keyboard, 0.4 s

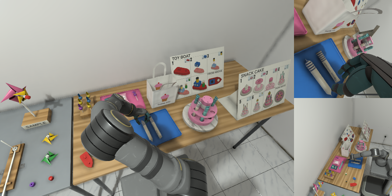R -24 654 413, 11 97 -20, 90 -1 44, 24, tips 13 21 105, 18 57 106, 3 57 105. Base. Camera 773, 0 75 67, 100 0 0

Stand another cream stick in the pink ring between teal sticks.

> a14 f46 w42 i2 e2 j2 x1
